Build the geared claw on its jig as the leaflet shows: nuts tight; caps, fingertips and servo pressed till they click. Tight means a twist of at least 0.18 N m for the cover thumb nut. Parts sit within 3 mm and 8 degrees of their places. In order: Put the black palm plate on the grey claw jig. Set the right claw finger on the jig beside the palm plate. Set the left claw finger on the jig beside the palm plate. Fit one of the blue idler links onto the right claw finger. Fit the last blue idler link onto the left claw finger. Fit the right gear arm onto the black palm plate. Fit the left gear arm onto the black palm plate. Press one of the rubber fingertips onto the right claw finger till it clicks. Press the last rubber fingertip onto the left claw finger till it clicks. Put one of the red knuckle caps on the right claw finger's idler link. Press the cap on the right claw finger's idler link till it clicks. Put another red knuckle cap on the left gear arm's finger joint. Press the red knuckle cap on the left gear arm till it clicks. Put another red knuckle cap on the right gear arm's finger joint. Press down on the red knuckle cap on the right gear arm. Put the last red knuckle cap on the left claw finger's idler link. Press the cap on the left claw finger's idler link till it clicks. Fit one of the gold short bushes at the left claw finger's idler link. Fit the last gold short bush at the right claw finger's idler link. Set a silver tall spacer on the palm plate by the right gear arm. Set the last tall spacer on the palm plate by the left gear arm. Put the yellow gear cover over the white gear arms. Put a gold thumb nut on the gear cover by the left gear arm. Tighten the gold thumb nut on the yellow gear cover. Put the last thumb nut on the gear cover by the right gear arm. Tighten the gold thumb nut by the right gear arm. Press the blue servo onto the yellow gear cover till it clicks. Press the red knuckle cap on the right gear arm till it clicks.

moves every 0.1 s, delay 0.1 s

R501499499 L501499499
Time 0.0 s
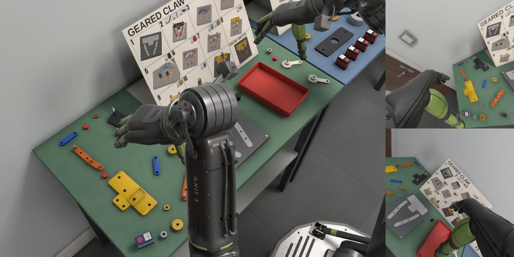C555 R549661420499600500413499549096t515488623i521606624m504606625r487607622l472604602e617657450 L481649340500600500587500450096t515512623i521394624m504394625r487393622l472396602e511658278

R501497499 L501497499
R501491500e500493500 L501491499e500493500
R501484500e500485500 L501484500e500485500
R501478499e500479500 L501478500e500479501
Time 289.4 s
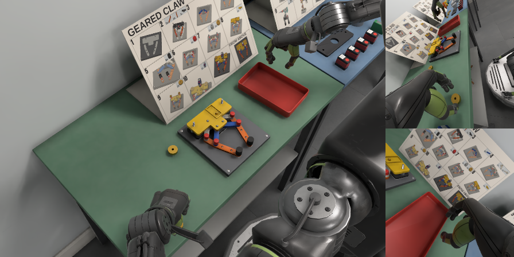C555 R563710456500600500413500549036t515521624i523572626m507572625r490540566l479539560e656637447 L487720332500600500474500403036t515479624i523428625m506428625r490460566l479461560e485637243

hold
L500504499
L500509498
L500511498
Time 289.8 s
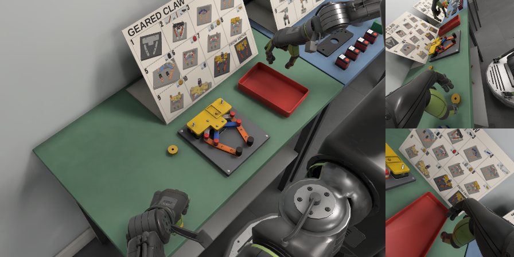C555 R563710456500600500413499549036t515521624i523572626m507572625r490540566l479539560e656637447 L487721332500600500474500403036t515479624i523428625m506428625r490460566l479461560e485638244

L500511499
L501509499501500499500
L500506500
L500503500
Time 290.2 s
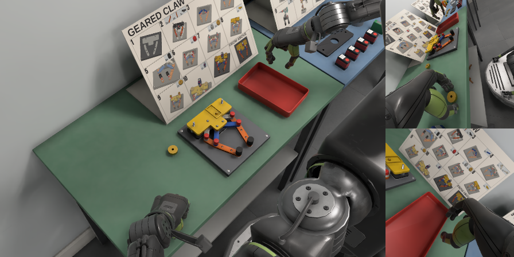C555 R563710456500600500413500549036t515521624i523572626m507572625r490540566l479539560e656637447 L487725332500600500474500403036t515479624i523428625m506428625r490460566l479461560e484638245

hold
hold
Lt500494500i500505500m500504500
hold
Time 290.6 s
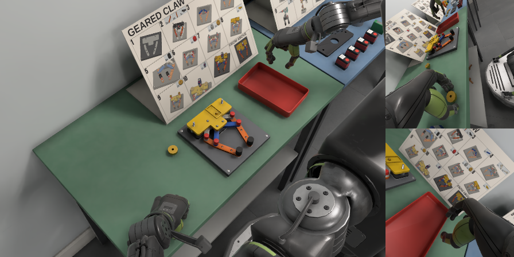C555 R563710456500600500413499550036t515521624i523572626m507572625r490540566l479539560e656637447 L487726332501600500474500403036t515479624i523429625m506429625r490460566l479461560e483638246

Li500505500m500504500
Lt500494500i500505500m500504500
Li500505500m500504500
Lt500493499i500505500m500504500
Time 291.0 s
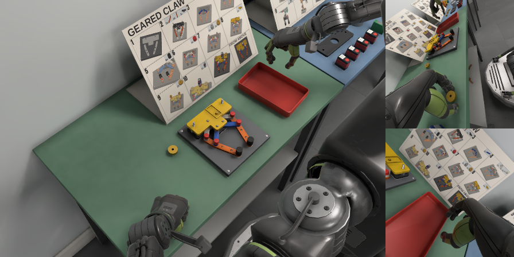C555 R563710456500600500413499549036t515521624i523572626m507572625r490540566l479539560e656637447 L487726332501600500474500403028t515478625i523435625m506434625r490460566l479461560e483638246

Lt500492499i500505500m500505500
Lt500491499i500505500m500505500
Lt500495500i500501500m500505500
Lt500493498i500502499m500501499
Lt501486497i499505498m500503498r500500498l500499498
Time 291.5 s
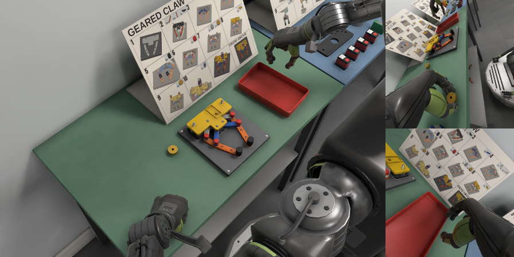C555 R563710456500600500413499550036t515521624i523572626m507572625r490540566l479539560e656637447 L487726332501600500474500403022t515477625i524439626m506439626r490460566l479461560e483638246

Lt501480495i499508498m500506497r500500497l501500497
Lt501479494i499508497m500507497l501499497
Lm500507497r500500497l501499497
Li498508497m500508497r500500497
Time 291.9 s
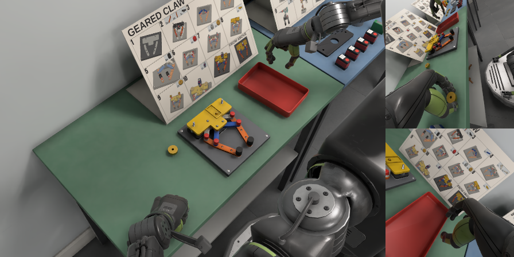C555 R563710456500600500413499549036t515521624i523572626m507572625r490540566l479539560e656637447 L487726332501600500474500403019t515474624i524441625m506439625r490460563l479460556e483638246

Lr500500497l500500498
Lr500500497l500500498
L500494501
L501481502r500499497l500499498
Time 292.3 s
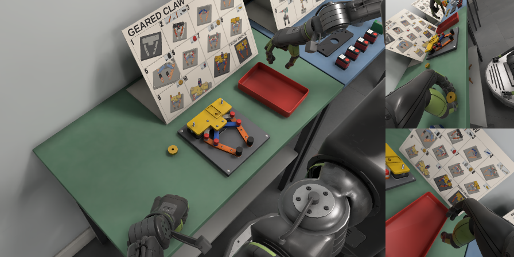C555 R563710456500600500413499550036t515521624i523572626m507572625r490540566l479539560e656637447 L487726332501600500474500403019t515474624i524440625m506439625r490460560l479460554e483638246

L502471509500495500500
L503468518500488500500
L504474526499483501500i498509497r499499499l500499498
L505485531499481500500
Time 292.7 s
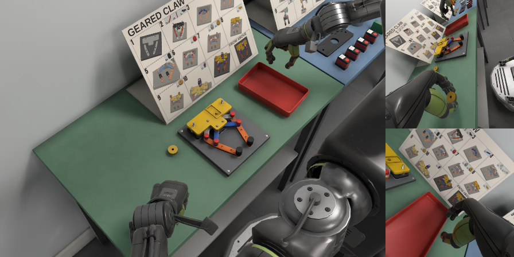C555 R563710456500600500413499550036t515521624i523572626m507572625r490540566l479539560e656637447 L488713339500600500489500401019t515474624i524440625m506439625r490459557l478459552e484638245

L505492534500480500500
L506496537499478500500t502481495r500499499
L507497543499475500500
L506496548500473501500e469514567
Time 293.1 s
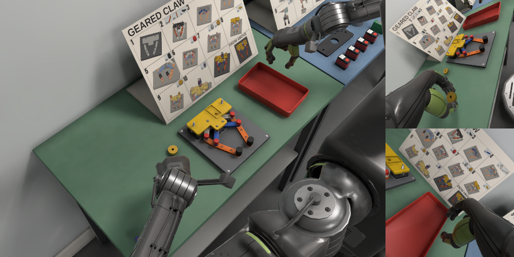C555 R563710456500600500413500550036t515521624i523572626m507572625r490540566l479539560e656637447 L490711356500600499522499403019t516474624i524440625m506439625r490458556l478458551e471642263

L507496550500471501500e474515577
L507496551500469501500e483518584
L507496552500469501500e493517587
L508496552499470501500e503515586
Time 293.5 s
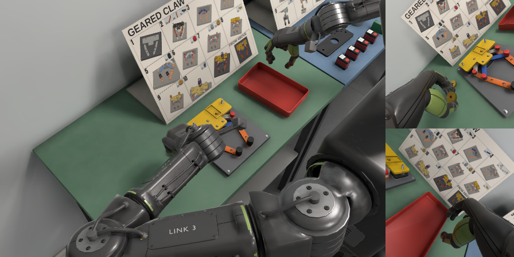C555 R562710456500600500413500550036t515521624i523572626m507572625r490540566l479539560e656637447 L493709376500600499558499419019t516473624i524440625m506439625r490458556l478458551e464647289

L508495551499470501500e512509583
L507496545500473501500e517504570
L505496535500479501500e517503551
L504497522500486500500e514503533
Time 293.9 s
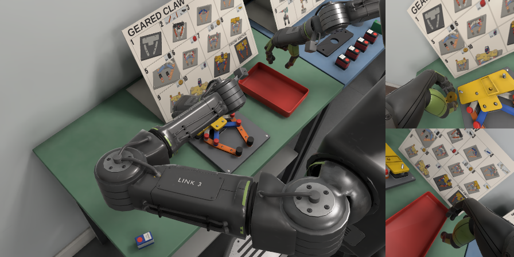C555 R563710457500600500413500550036t515521624i523572626m507572625r490540566l479539560e657637447 L496708397500600499586499450019t516473624i524440625m506439625r490458556l478458551e467651323

L502499509500493500500
hold
hold
L500499499t500482495m500509496r500499500
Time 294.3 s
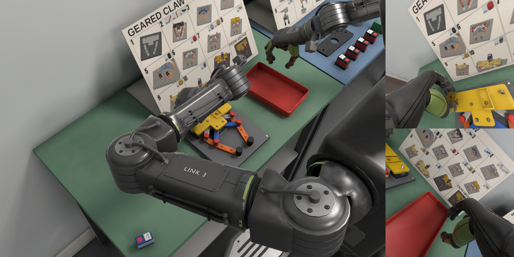C555 R563710456500600500413500549036t515521624i523572626m507572625r490540566l479539560e657637447 L496708401501600499591499458019t516473624i524440625m506439625r490458556l478458551e471652332

L500500499
L500501498501500500500
L499502497
L499502498
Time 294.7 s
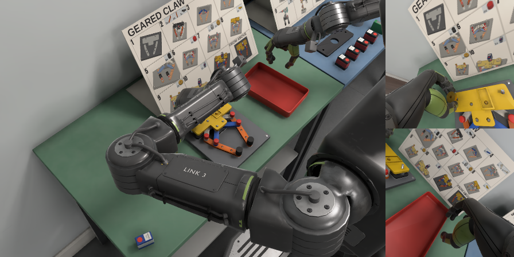C555 R563710456500600500413500549036t515521624i523572626m507572625r490540566l479539560e657637447 L496708401501600499591499458019t515474624i524440625m507439625r490457556l478458551e471653331

L500502499
L500502499
L500502499
L500503499
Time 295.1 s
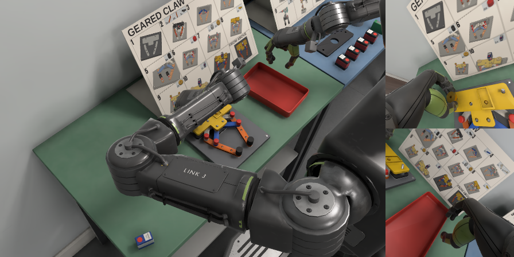C555 R563710456500600500413500549036t515521624i523572626m507572625r490540566l479539560e657637447 L496710401501600499591499458019t515474624i524440625m507439625r490457556l478458551e471653331

L500503499
hold
hold
hold
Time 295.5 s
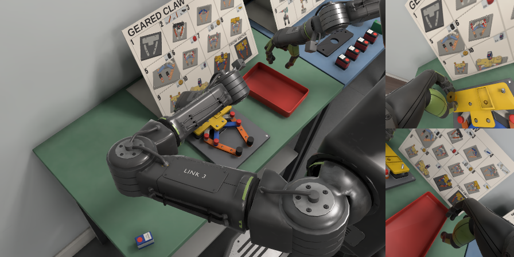C555 R563710456500600500413500550036t515521624i523572626m507572625r490540566l479539560e657637447 L496711401501600499591499458019t515474624i524440625m507439625r490457556l478458551e471654331

hold
L501499498
L500499497
L500499497
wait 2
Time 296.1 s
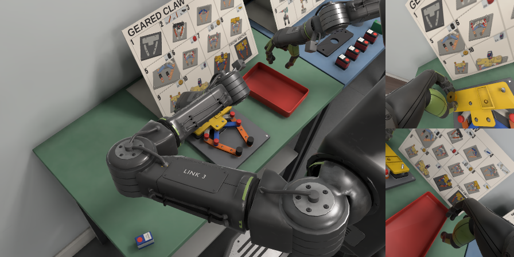C555 R563710456500600500413500550036t515521624i523572626m507572625r490540566l479539560e657637447 L496711401501600499591499458019t515474624i524440625m507439625r490457556l478458551e471654331

L500503498500500501500
L500506498
hold
hold
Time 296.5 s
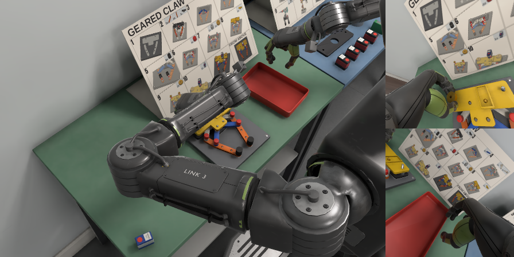C555 R563710456500600500413500550036t515521624i523572626m507572625r490540566l479539560e657637447 L496712401500600499591500458019t515474624i524440625m507439625r490457556l478458551e471655331

hold
L500499499501512500500
L501500500501526499500
L501500500500536499500e487486474
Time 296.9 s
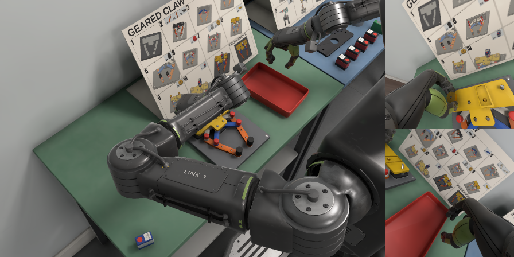C555 R563710456500600500413500549036t515521624i523572626m507572625r490540566l479539560e657637447 L496713401500600500588500452019t516474624i524440625m507439625r490457556l478458551e470655329

L502501500500541499500
L502501499500542499500
L502501499500541499500e491485475
L502501499501539499500
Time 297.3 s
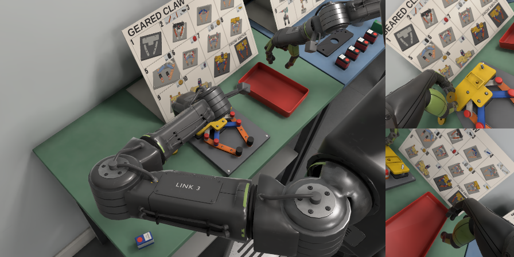C555 R563710456500600500413500549036t515521624i523572626m507572625r490540566l479539560e656637447 L497713402500600499539500408019t516474624i524440625m507439625r490457556l478458551e464647315

L502501498501536499500
L501501498500533499500
L501501498500531499500e499480503
L501501499500528499500
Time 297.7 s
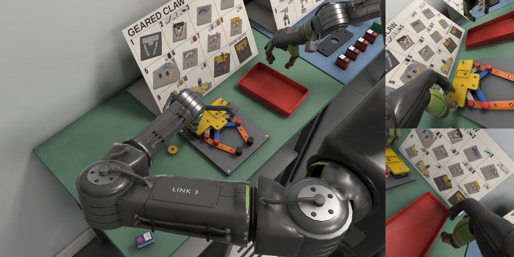C555 R563710456500600500413500549036t515521624i523572626m507572625r490540566l479539560e656637447 L497713402500600500492500400019t515474624i523440625m507439625r490457556l478458551e463642312

L500501499500524499500
L500500499500515500500
hold
hold
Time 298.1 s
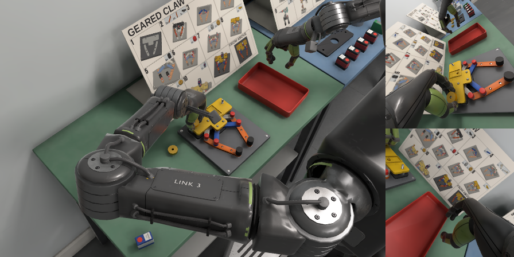C555 R563710456500600500413500550036t515521624i523572626m507572625r490540566l479539560e657637447 L498713402500600500459500409019t516474624i523440625m507439625r490457556l478458551e463637314

hold
L501501499500511500500
L502501499500523500500
L502501498499530500500
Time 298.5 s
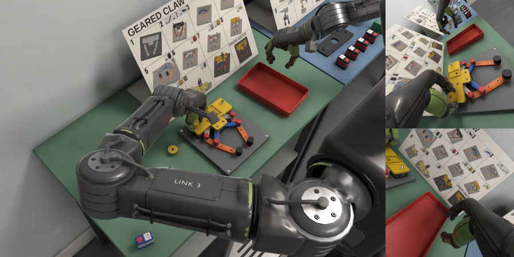C555 R563710456500600500413499550036t515521624i523572626m507572625r490540566l479539560e657637447 L498713402499600500448500415019t516474624i523441625m506439625r490457556l478458551e463639315

L502501498500535499500
L502501498500539499500e507516520
L502500498500542499500
L502501498500544499500
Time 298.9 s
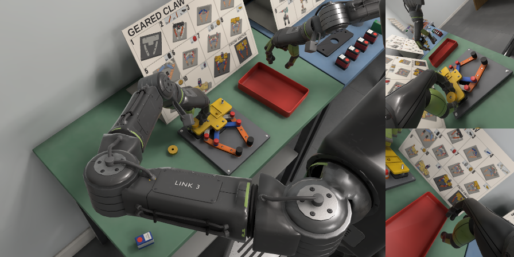C555 R563710456500600500413500550036t515521624i523572626m507572625r490540566l479539560e657637447 L498713401499600500416500446019t516474624i523441625m506439625r490457556l478458551e465645320

L502501498500544499500
L502500497499545500500e519503541
L501500497499545500500i499508498
L501500498500545500500e522498537
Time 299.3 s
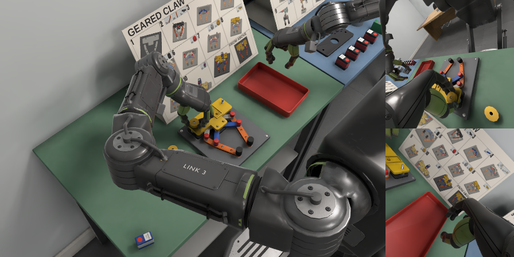C555 R563710456500600500413500549036t515521624i523572626m507572625r490540566l479539560e657637447 L498713401500600500400500510019t516474624i523441625m506440625r490457556l478458551e471648335

L500500498500545500500
L500500497500545500500
L500500497499543500500e521495527
L500500498499537500500
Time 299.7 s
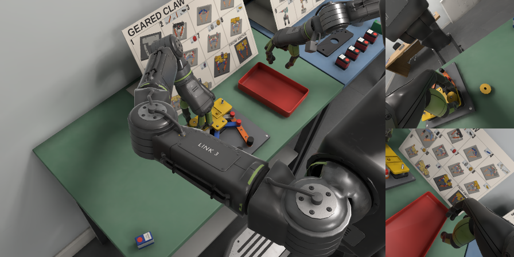C555 R563710456500600500413500550036t515521624i523572626m507572625r490540566l479539560e657637447 L498713400500600501428500570019t516474624i524441625m507440625r490457556l478458551e480648348

L500500498500530500500
L500500498500517500500
hold
hold
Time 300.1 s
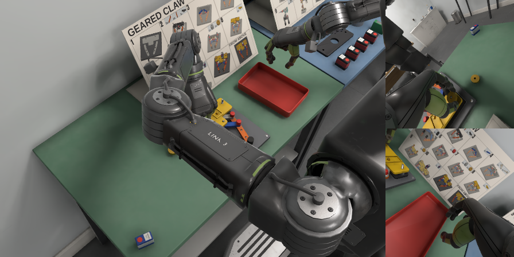C555 R563710456500600500413500550036t515521624i523572626m507572625r490540566l479539560e657637447 L498713400500600500464500593019t516474624i524441626m507440625r490457556l478458551e484646354

L501499498t499485497i499506498m499506498
L501498498500498500500t500495499i500502499m500502499
L501497499500487500500t500501500i500499500m500499500
L502495500500474500500t500503500i500497500m501497500e493500492
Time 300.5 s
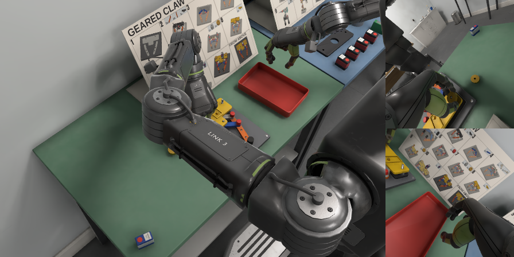C555 R563710456500600500413500549036t515521624i523572626m507572625r490540566l479539560e657637447 L498713400500600500457500590021t516476625i525440626m506439625r490457556l478458551e484646353

L502495500500463500500t500504500i500495500m500495500e488501487
L501497500500456501500t500505499i500489499m500492500r500502503l500502504e482503477
L500499499500453500500t499503500i499491500r500503504l500501503
L500499499500452500500t499498500i499495500r500502507l501502506
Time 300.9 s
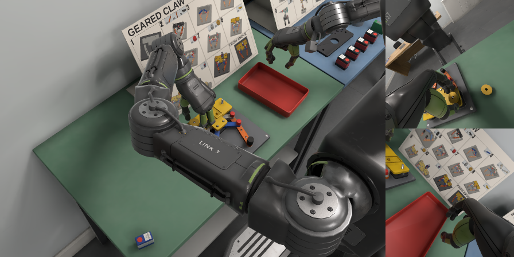C555 R563710456500600500413500550036t515521624i523572626m507572625r490540566l479539560e657637447 L499712400500600500412500547035t516481624i524430625m507431625r490459559l478459553e476647344

L500499500501452500500t499496500l500501503e477499461
L501500500501452500500i500501500r500500504l500500503
L500499500500452500500r500500502l500500502
L500499500501452500500r500500502e485494462
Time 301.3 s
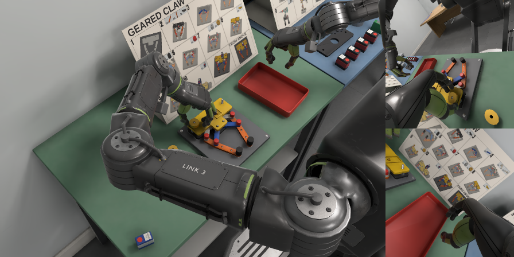C555 R563710456500600500413500550036t515521624i523572626m507572625r490540566l479539560e657637447 L498712401500600499403499476032t515478624i524430625m507430625r490460564l478460557e468647327

L500499499501454500500
L499498499501457500500r500500501l500500501
L499499499501462501500e494479483
L500499499501467501500
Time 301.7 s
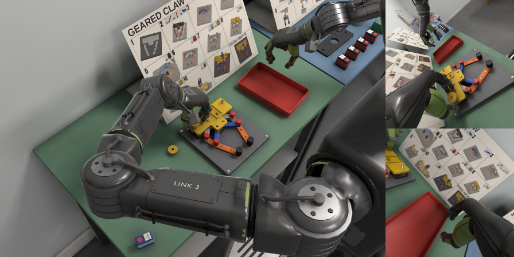C555 R563710456500600500413500549036t515521624i523572626m507572625r490540566l479539560e657637447 L498712401499600499437499422032t515477624i524430625m507430625r490460566l478460559e464640315

L500499499500470500500
Re499500500 L501499499500472499500l501501501e499496495
L501499499500472499500e499518490
L500499498500469500500
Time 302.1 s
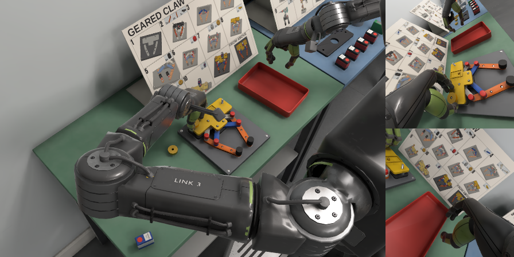C555 R563710456500600500413500549036t515521624i523572626m507572625r490540566l479539560e656637447 L498712401500600499476499403032t515477624i524430625m507430625r490460566l479461560e463639312

L498499499500466501500
L499499500500465501500
L499499500500462501500
L499499500500458501500e506514522
